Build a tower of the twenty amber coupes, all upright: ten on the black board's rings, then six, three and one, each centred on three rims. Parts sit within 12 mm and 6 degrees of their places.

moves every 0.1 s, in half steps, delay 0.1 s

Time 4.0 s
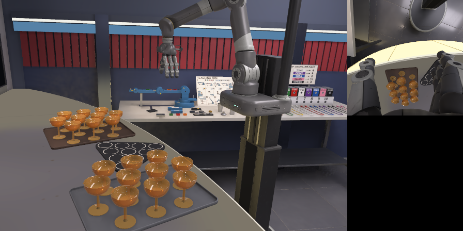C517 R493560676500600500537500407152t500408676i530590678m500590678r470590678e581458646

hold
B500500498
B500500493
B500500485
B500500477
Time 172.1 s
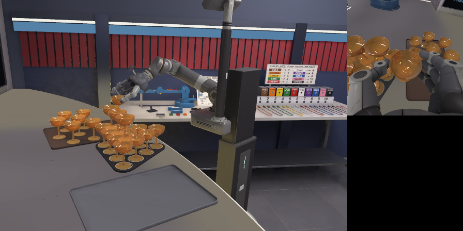C517 R438583604429557458449500586078t500450676i530544678m500551678r470544678e503556729

R563460427499492498500e490454450
R561466426500490500500e490458447
R560472424500488500500e492460446
R562480423500488500500e489468443
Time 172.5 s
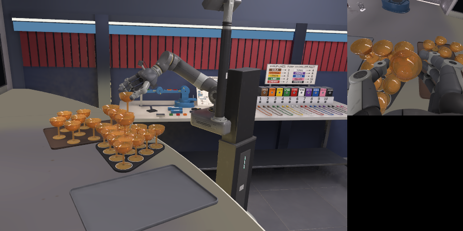C517 R451575587433557453443500582078t500450676i530544678m500551678r470544678e501546718

R563494421500490500500e487474440
R562514423500490500500e486480438
R552528430500490500500e483492445
R539538442500490500500e481504452
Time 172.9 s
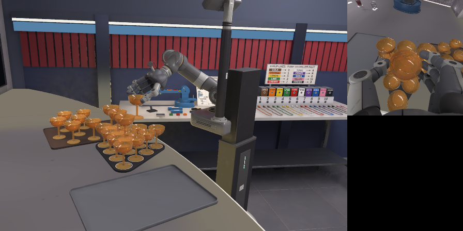C517 R465578570436558449437500578078t500450676i530544678m500551678r470544678e498541704

R524540459e482512466
R511534474497496500500e486514478
R502520486e491510492
R499508496500498500500e495506496
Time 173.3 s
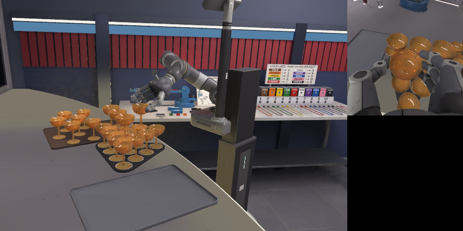C517 R468585563438557446435500576078t500450676i530544678m500551678r470544678e495543698

hold
hold
hold
hold
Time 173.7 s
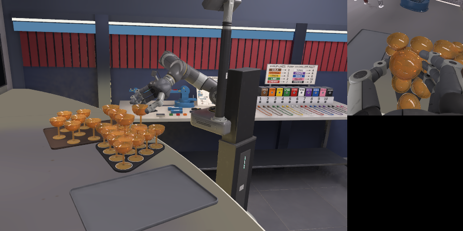C517 R468585563438557446435500576078t500450676i530544678m500551678r470544678e495544698

R490508490
R480518480
R479520483
R488518491
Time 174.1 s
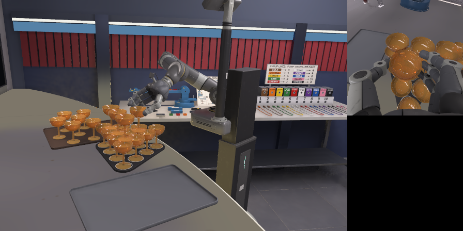C517 R464588560438558447434500576078t500450676i530544678m500551678r470544678e493546695

R496514498e491516494
R499510498
R499506498
hold
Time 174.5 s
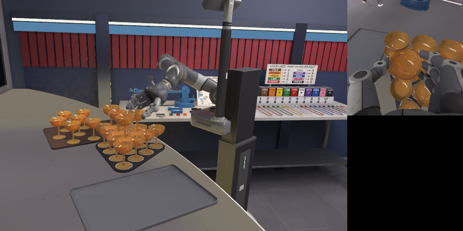C517 R464591560438557446435500576078t500450676i530544678m500551678r470544678e492548694

hold
hold
hold
Rt500502500m500496500
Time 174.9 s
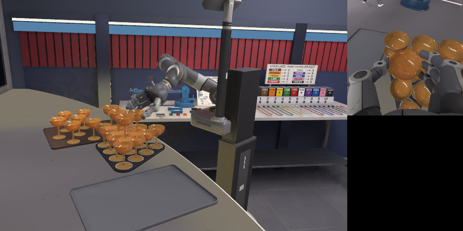C517 R464591560438557446435500576078t500450676i530544678m500551678r470544678e492548694

Rt500501500m500499500
Rt500499500i500501500m500501500r500501500
Rt500498500i500503500m500502500r500503500
Rt500496500i500504500m500503500r500504500
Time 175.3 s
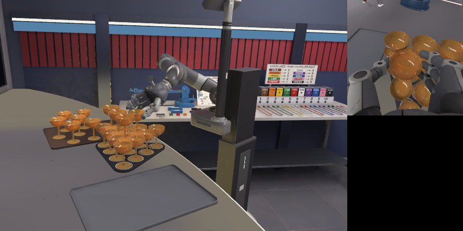C517 R464591560438557446435500576080t500449676i530545678m500552678r470545678e492548694

R501498502t500495500i500505500m500505500r500505500
R505496504t500491500i500512500m500509500r500512500
R510492510m500505500r500511500
R517484522m500502500
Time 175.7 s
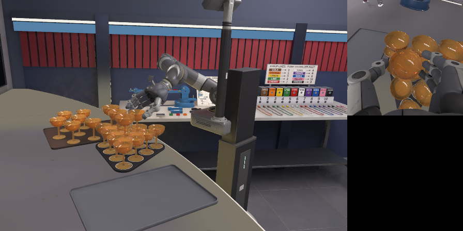C517 R465590560438557446435500576094t500442676i530555678m500559678r470555678e493547695

R521472534i500504500
R514460555500502500500e524482552
R502456572500504500500e528490567
R477466585502508499500e530500575
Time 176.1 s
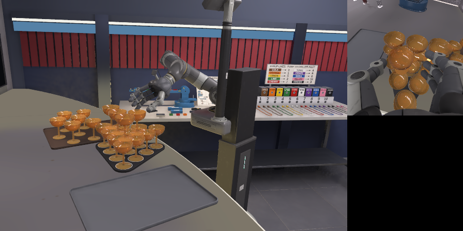C517 R467582572437557447436500577096t500440676i530558678m500559678r470558678e498543707

R456480591502510499500e527514578
R442494589500512500500e521528574
R434504585500512500500e518534567
R429510582500512500500e516536561
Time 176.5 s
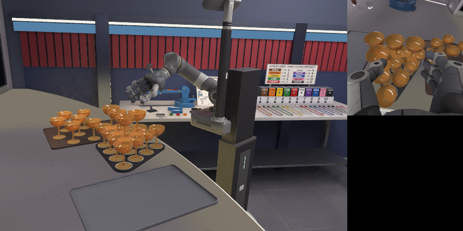C517 R456580592433557453442500581096t500440676i530558678m500559678r470558678e503549723

R428514580500512500500e516538553
R429520579500512500500e515542549
R428522577500510500500e514544545
R426524574500510500500e513542540
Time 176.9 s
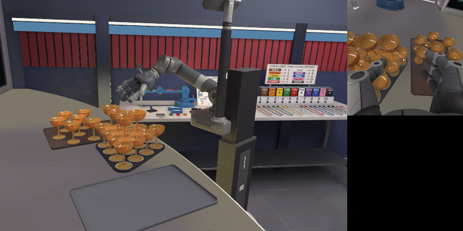C517 R439584610430557458449500586096t500440676i530558678m500559678r470558678e506558735

R426526574500510500500e511544534
R426526574500508500500e510550533
R426528574500508500500e510548530
R425528573500508500500e509544526
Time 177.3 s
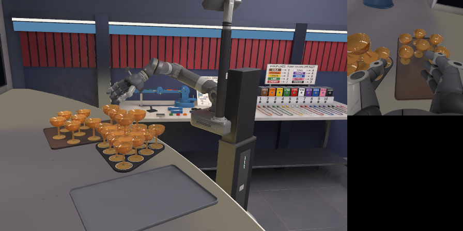C517 R422590626428558462454500589096t500440676i530558678m500559678r470558678e509569742

R425528573501506502500e507544520
R425528573501504502500e506546518
R425528573500504500500e503548513
R423528571498504501500e503544510
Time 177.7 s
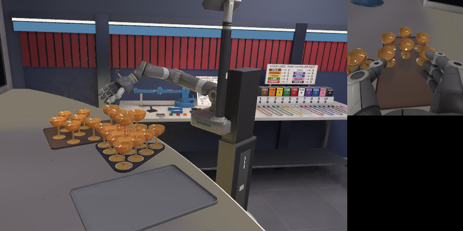C517 R405596642426558465457500590096t500440676i530558678m500559678r470558678e510579746

R424530568498504501500e503536508
R432526559e498532501
R442522546501502502500e491532494
R458520527
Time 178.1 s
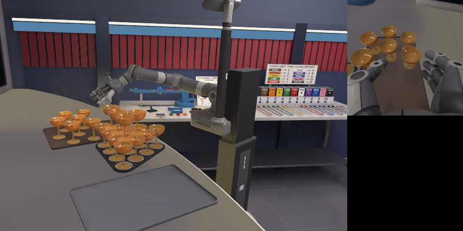C517 R390603656426558466458500591096t500440676i530558678m500559678r470558678e509587746

R473516513
R488510504
R497502500500502500500
hold
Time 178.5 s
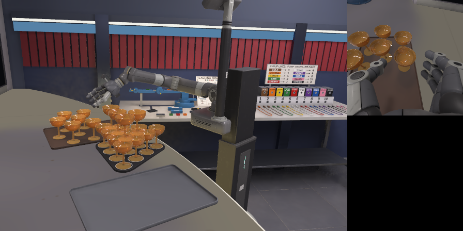C517 R386605657426558467459500591096t500440676i530558678m500559678r470558678e508588745

hold
hold
R484520492498500501500
R465544484e480532480
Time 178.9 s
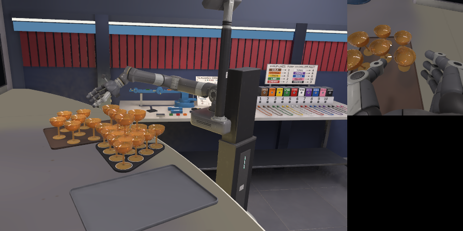C517 R385606657425558467459500591096t500440676i530558678m500559678r470558678e507589744

R458554482
R462550483
R474532489e487524483
R487520493
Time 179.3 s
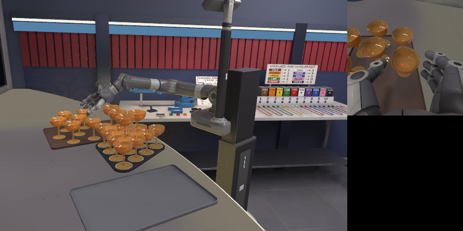C517 R377617653425557466459500591096t500440676i530558678m500559678r470558678e502596739

R493510498
hold
hold
hold
hold
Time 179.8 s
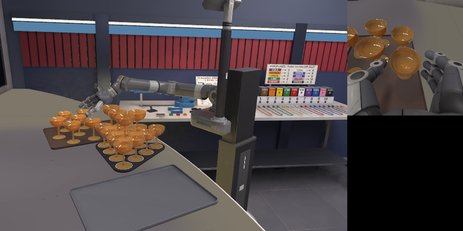C517 R376618653425557467459500591096t500440676i530558678m500559678r470558678e502596738

Rt500509500i500491500m500492500r500491500
Rt500513500i500488500m500489500r500488500
Ri500488500m500489500
Rt500503499i500495500m500495499r500495500
Ri500500501m500500499r500500501
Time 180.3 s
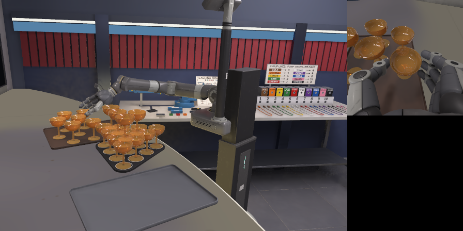C517 R376618653425557467459500591077t500450676i530547678m500550678r470547678e502596738

Rt500506499i500498500m500496499r500497500
Rt500515498i500493499m500493499r500493499
Rt500520497i500490498m500489499r500490498
Rt500516498i500493499r500493499
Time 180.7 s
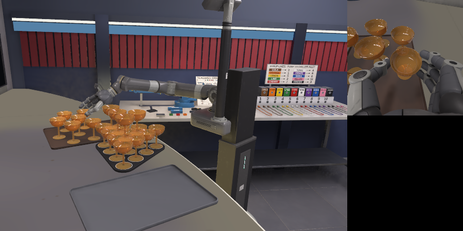C517 R376618653425557467459500591074t500454675i530542677m500551678r470541677e502596738

Rt500512499i500494500m500486500r500494500
Rt500506500i500498501m500486500r500498501
Rt500504500i500501501m500488500r500501501
Rt500503500i500503501m500489500r500503501
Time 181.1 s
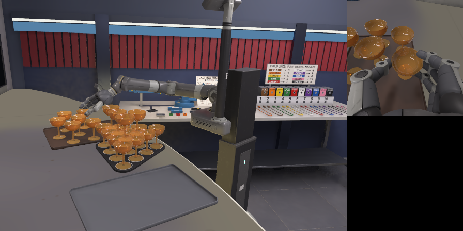C517 R376618653425557467459500591074t500455676i530538678m500552678r470538678e502596738

Rt500502500i500503500m500490500r500503500
Rt500501500i500503500m500491500r500503500
hold
R502496499i500502500m500493499
R503490500501500502500t500502499r500501500
R507478500r500501500
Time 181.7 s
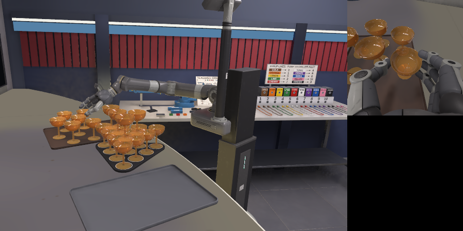C517 R376618652425557467459500591075t500452676i530541678m500550678r470541678e502596738

R516464498t500502500i500501500
R530452493m500495500r500501500e507476510
R545442486
R559440475500498500500
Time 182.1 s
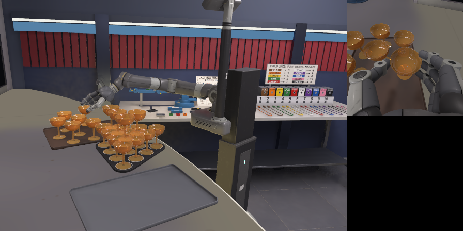C517 R381609651425557467460500591075t500451676i530542678m500549678r470542678e504590741

R571442464500494500500t500504500m500495500e517458515
R573446457500494500500m500494500e513464510
R574452451500492497500t500505500e508462504
R573456444500490497500e506464501
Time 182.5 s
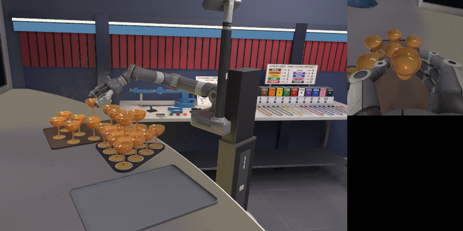C517 R396597643426556464457499590075t500451676i530542678m500549678r470542678e507581743

R574460441500488500500t500504499e504468499
R574462439500486500500m500495499e503470498
R573464437499484498500t500503499e502466493
R571468435500482497500t500503500e498472491
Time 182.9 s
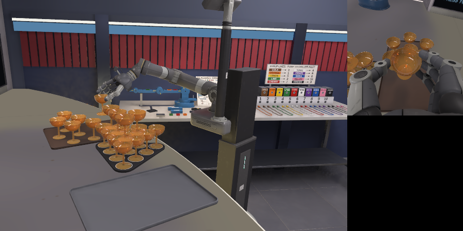C517 R413588630429557458448500586075t500451676i530542678m500550678r470542678e508573743

R571470435502480499500m500495500e494480489
R571472435500478500500e493486488
R572476433499474498500t500503500e490494487
R572480433500474500500e487494483
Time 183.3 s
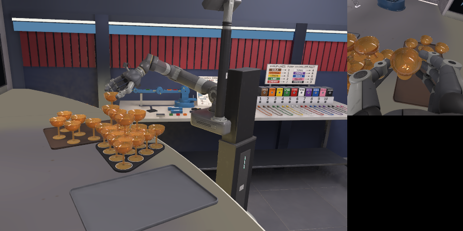C517 R429582615437557448436499577075t500451676i530542678m500550678r470542678e506570740

R571484431500474500500e483498481
R572492430499472498500e480504477
R571502431499472498500e477514477
R561512436500474500500e475518474
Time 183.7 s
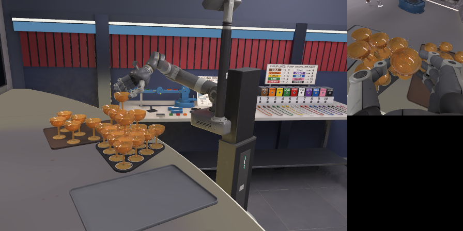C517 R445579600449557436422500562075t500451676i530542678m500550678r470542678e502570735

R549520442500478500500e476518475
R536524455499484498500e481520482
R519522468499490498500e484518482
R505514484e490514490
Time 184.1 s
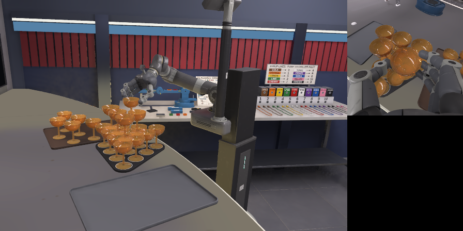C517 R455584588459557429414500550075t500451676i530542678m500550678r470542678e498573730

R501506494498498501500
hold
hold
hold
